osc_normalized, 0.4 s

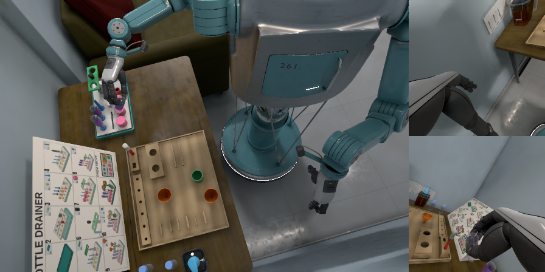R 116 -569 941, 54 4 -84, 79 -37 49, 20, tips 15 29 124, 24 65 125, 7 64 125. L 420 37 881, -28 0 -96, -96 0 28, 96, tips 15 12 123, 21 -106 124, 4 -106 125. Base. Camera 592 -231 1717, -39 -6 -92, 1 100 -7

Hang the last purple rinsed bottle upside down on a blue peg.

[-0.180, -0.406, 0.053, 0.558, 0.024, -0.532, 0.89, 0.000, 0.000, 0.000, 0.000, 0.000, 0.000, 0.000, 0.000, 0.000, 0.000, 0.000, 0.000, 0.000, 0.000, 0.000, -1.00, 0.000, 0.000, 0.000, 0.000, 0.000, 0.000, 0.000, 0.000, 0.000, 0.000, 0.000, 0.000]
